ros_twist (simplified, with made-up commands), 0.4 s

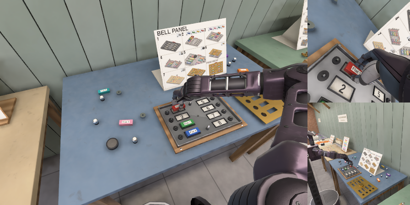R 483 -294 39, -10 -6 -99, 99 -4 -10, 19, tips 13 23 104, 20 55 105, 5 55 105, -8 36 47, -18 35 42. Base. Camera 123 -31 561, 61 -24 -76, -36 -93 0

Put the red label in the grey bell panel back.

twist: {linear: {x: 0.005, y: -0.001, z: -0.020}, angular: {x: 0.02, y: 0.02, z: 0.05}}
gripper: {position: 0.005}
thumb: {thumb_x: 0.000, thumb_y: 0.000, thumb_z: 0.000}
index: {index_x: 0.000, index_y: 0.000, index_z: 0.000}
middle: {middle_x: 0.000, middle_y: 0.000, middle_z: 0.000}
ring: {ring_x: 0.000, ring_y: 0.000, ring_z: 0.000}
little: {little_x: 0.000, little_y: 0.000, little_z: 0.000}
cmd_vel: {linear: {x: 0.000, y: 0.000}, angular: {z: 0.000}}
